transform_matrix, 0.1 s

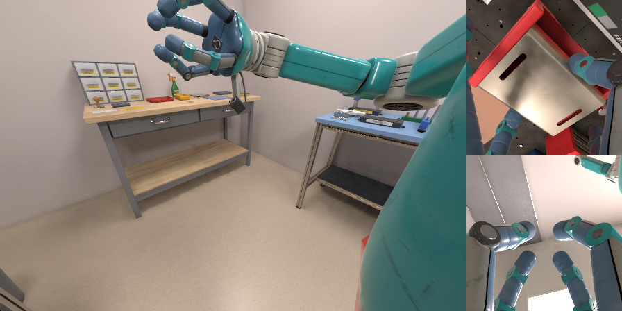R 345 -170 1157, -2 100 4, -57 -5 82, 26, tips 0 -20 123, 19 0 123, 0 20 123, -20 0 123. L 86 820 1056, 0 4 -100, 10 99 4, 57, tips 0 35 123, 75 0 122, 0 -35 123, -75 0 122. Base. Head -46 28. Camera 140 -65 1117, 62 -64 -46, -72 -70 0
right matrix: -0.825 -0.565 -0.025 0.345 0.001 -0.046 0.999 -0.170 -0.566 0.824 0.038 1.157; gripper: 0.026; thumb: 0.000 -0.020 0.123; index: 0.019 0.000 0.123; middle: 0.000 0.020 0.123; ring: -0.020 0.000 0.123
left matrix: -0.995 0.101 -0.003 0.086 0.101 0.994 0.043 0.820 0.007 0.042 -0.999 1.056; gripper: 0.057; thumb: 0.000 0.035 0.123; index: 0.075 0.000 0.122; middle: 0.000 -0.035 0.123; ring: -0.075 0.000 0.122
base: 0.000 0.000 0.000
head: -0.799 0.480

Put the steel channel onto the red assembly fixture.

right matrix: -0.825 -0.565 -0.025 0.345 0.001 -0.046 0.999 -0.171 -0.566 0.824 0.039 1.157; gripper: 0.027
left matrix: -0.995 0.101 -0.007 0.087 0.101 0.995 0.020 0.824 0.009 0.019 -1.000 1.052; gripper: 0.042; thumb: 0.000 0.000 0.106; middle: 0.000 0.012 0.091
